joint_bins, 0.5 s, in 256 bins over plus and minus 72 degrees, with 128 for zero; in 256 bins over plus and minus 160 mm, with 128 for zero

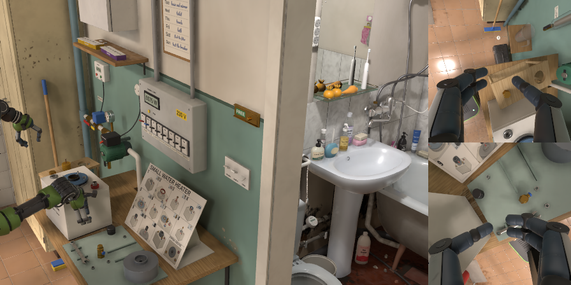R joints -5 -19 114 35 -50 117, 456 -147 167, 34 -1 -94, -60 -77 -22, 19, tips 0 -19 130, 12 18 131, -12 18 131. L joints 33 6 111 37 -75 121, 549 439 297, 31 14 -94, 87 -44 22, 42, tips 0 30 146, 12 -28 146, -12 -29 147. Torso joints 816. Base. Camera -408 -1610 1207, 68 62 -40, 67 -74 1

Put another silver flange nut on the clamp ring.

156 134 108 133 101 110 39 128 128 128 128 128 128 128 128 128 128 128 128 128 128 128 85 128 128 128 128 128 128 128 128 128 128 128 128 128
